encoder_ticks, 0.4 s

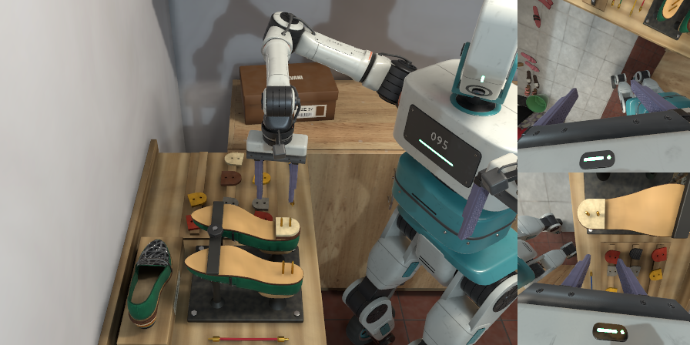R joints 116 43 -104 106 -71 88 8, 434 -186 1011, 0 1 -100, 79 -61 0, 63. L joints -5 133 39 102 -40 104 -144, 322 300 1220, 0 0 -100, 0 -100 0, 128. Torso joints 347. Camera 908 566 1857, -37 -65 -66, -87 49 0
3363,2536,862,3252,1238,3051,2138,63,1993,3557,2495,3211,1595,3235,415,128,347

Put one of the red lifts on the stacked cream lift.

3294,2576,820,3250,1159,2996,2133,67,1993,3557,2495,3211,1595,3235,415,128,347
